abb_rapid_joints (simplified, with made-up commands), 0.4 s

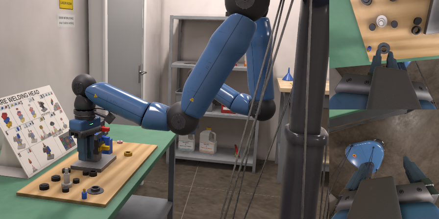R joints 27 -17 129 0 -112 -27, 292 -325 970, 0 0 -100, 0 -100 0, 94. L joints -3 20 90 0 -110 -14, 550 191 986, 0 0 -100, -29 -96 0, 17. Torso joints 801. Base. Camera 33 1277 1395, 23 -95 -21, -97 -24 3
T_ROB_R: MoveAbsJ [27.3,-17.0,129.1,0.1,-112.0,-27.3], v10, fine, tool0;
T_ROB_R: g_MoveTo 94.0;
T_ROB_L: MoveAbsJ [-2.8,20.1,89.6,0.2,-109.8,-14.2], v10, fine, tool0;
T_ROB_L: g_MoveTo 17.5;
Set_torso [801.3];
Set_base [0.0,0.0,0.0];

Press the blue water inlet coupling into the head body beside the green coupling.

T_ROB_R: MoveAbsJ [27.3,-16.9,129.1,0.1,-112.0,-27.4], v10, fine, tool0;
T_ROB_L: MoveAbsJ [4.5,16.0,86.4,0.0,-102.6,-5.8], v300, fine, tool0;
Set_base [-0.1,0.1,0.0];
